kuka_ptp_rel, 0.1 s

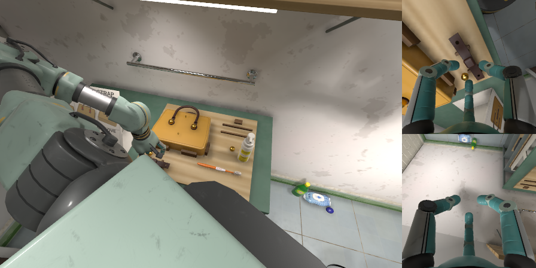R joints 75 65 -43 130 116 -115 6, 478 -298 425, 60 13 -79, -4 99 13, 38, tips 0 -27 147, 23 13 146, -23 13 146. L joints 27 94 -75 131 73 -62 93, 207 437 73, 0 0 -100, -90 -44 0, 43, tips 0 30 146, 25 -15 146, -26 -15 146. Torso joints 418. Base. Head 42 53. Camera 79 50 694, 44 40 -80, 67 -74 0

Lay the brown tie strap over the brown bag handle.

R: GRIP(37.8)
L: PTP_REL {A1 -0.61, A2 -1.04, A3 -0.61, A4 -0.81, A5 -1.64, A6 0.62, A7 0.59}
L: GRIP(43.9)
